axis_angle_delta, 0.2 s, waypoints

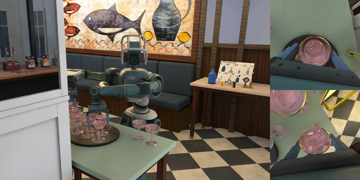R 339 -392 948, 0 0 -100, -34 -94 0, 94. L 519 127 962, 11 22 -97, 88 -48 -1, 110. Base. Camera 1434 1163 1512, -75 -61 -23, -63 77 2

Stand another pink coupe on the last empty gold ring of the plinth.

right position: 0.0 0.0 0.2; gripper: 8.7
left position: 0.0 0.0 0.2; rotation: -0.74 -0.09 -0.66 0.1
base: 0.0 0.0 0.0
